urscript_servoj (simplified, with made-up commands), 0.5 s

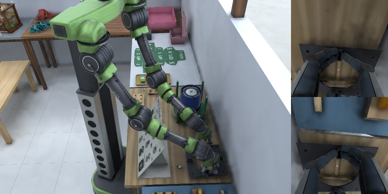R joints 0 25 51 30 -44 132, 658 -183 54, 0 0 -100, -85 -53 0, 8, tips 0 -13 144, 12 14 146, -12 10 146. L joints -31 24 53 -38 -55 -112, 589 -14 55, 0 0 -100, 93 36 0, 7, tips 0 12 144, 12 -12 146, -12 -12 146. Torso joints 761. Base. Camera 662 -1061 1327, -29 70 -65, 93 36 -4
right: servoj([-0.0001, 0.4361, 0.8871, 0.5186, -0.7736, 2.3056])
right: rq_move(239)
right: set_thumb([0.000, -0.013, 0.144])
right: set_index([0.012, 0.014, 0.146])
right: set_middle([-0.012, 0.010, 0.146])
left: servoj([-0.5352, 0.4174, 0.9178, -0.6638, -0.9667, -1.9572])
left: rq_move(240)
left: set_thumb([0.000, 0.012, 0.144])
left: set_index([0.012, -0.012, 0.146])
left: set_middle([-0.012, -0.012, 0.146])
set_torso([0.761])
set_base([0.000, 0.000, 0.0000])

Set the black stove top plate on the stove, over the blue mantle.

right: servoj([-0.0005, 0.4282, 0.9151, 0.5080, -0.7918, 2.3209])
right: rq_move(255)
right: set_thumb([0.000, 0.006, 0.134])
right: set_index([0.012, -0.001, 0.139])
right: set_middle([-0.012, -0.007, 0.138])
left: servoj([-0.5347, 0.4124, 0.9412, -0.6556, -0.9806, -1.9713])
left: rq_move(255)
left: set_thumb([0.000, -0.007, 0.134])
left: set_index([0.012, 0.003, 0.139])
left: set_middle([-0.012, 0.005, 0.139])
